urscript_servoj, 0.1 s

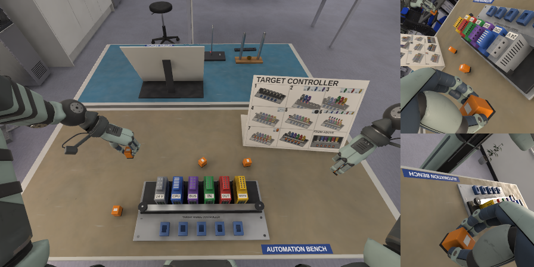R joints 125 38 -31 71 -67 -74 -108, 387 -442 975, 1 1 -100, -50 87 0, 17, tips 13 25 104, 20 54 105, 5 54 105, -8 36 47. L joints 133 15 -21 101 -51 -36 -87, 447 237 976, 1 -1 -100, 0 100 -1, 17, tips 14 -24 104, 20 -54 105, 6 -53 105, -8 -36 46. Torso joints 768. Base. Head 0 53. Camera 130 -2 1493, 60 0 -80, 0 -100 0
servoj([2.1880, 0.6574, -0.5477, 1.2337, -1.1680, -1.2986, -1.8856]) # right
rq_move(201) # right
set_thumb([0.013, 0.025, 0.104]) # right
set_index([0.020, 0.054, 0.105]) # right
set_middle([0.005, 0.054, 0.105]) # right
set_ring([-0.008, 0.036, 0.047]) # right
servoj([2.3261, 0.2681, -0.3637, 1.7668, -0.8814, -0.6322, -1.5235]) # left
rq_move(202) # left
set_thumb([0.014, -0.024, 0.104]) # left
set_index([0.020, -0.054, 0.105]) # left
set_middle([0.006, -0.053, 0.105]) # left
set_ring([-0.008, -0.036, 0.046]) # left
set_torso([0.768])
set_base([0.000, 0.000, 0.0000])
set_head([-0.0021, 0.9179])

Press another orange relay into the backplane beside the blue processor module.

servoj([2.2005, 0.6351, -0.5824, 1.2615, -1.1818, -1.2735, -1.8932]) # right
rq_move(248) # right
set_thumb([0.015, 0.040, 0.099]) # right
set_index([0.019, 0.046, 0.102]) # right
set_middle([0.005, 0.046, 0.101]) # right
set_ring([-0.008, 0.035, 0.048]) # right
servoj([2.3332, 0.2723, -0.3748, 1.7780, -0.8853, -0.6317, -1.5360]) # left
rq_move(249) # left
set_thumb([0.015, -0.042, 0.098]) # left
set_index([0.019, -0.046, 0.102]) # left
set_middle([0.005, -0.043, 0.101]) # left
set_base([-0.010, 0.010, -0.0001])
